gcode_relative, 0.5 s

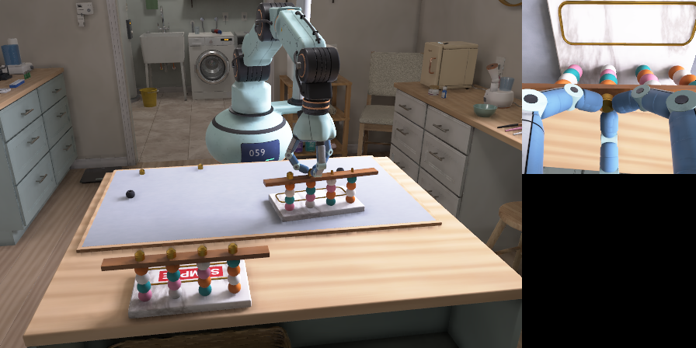R 665 -49 113, -2 -1 -100, 55 84 -2, 10, tips 0 -16 132, 11 6 132, -9 6 133. Base. Camera 1562 -448 516, -88 27 -38, 30 95 -1

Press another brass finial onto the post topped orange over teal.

G91 G1 X0.0 Y0.1 Z-11.6 A0.0 B0.0 C0.0 S0.0
M100 (thumb) 0.0 3.8 -2.8
M100 (index) -4.2 -2.2 -5.0
M100 (middle) 5.5 -1.6 -6.1
